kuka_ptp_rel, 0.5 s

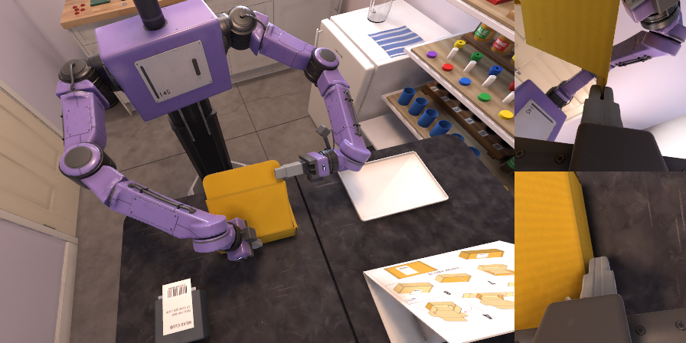R joints 84 14 85 55 -55 -72 -20, 641 -2 69, 9 42 -91, 97 -23 -1, 0. L joints 62 47 110 73 13 -96 69, 536 130 209, -23 -97 0, 70 -16 70, 2. Torso joints 839. Base. Camera 819 -32 760, -49 17 -85, 44 89 -7

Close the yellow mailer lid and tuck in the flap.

R: PTP_REL {A1 -0.90, A2 0.19, A3 1.67, A4 0.41, A5 -1.56, A6 -0.72, A7 0.76}
L: PTP_REL {A1 -8.22, A2 -0.95, A3 8.88, A4 1.03, A5 -5.58, A6 -1.45, A7 -34.51}
L: GRIP(0.0)
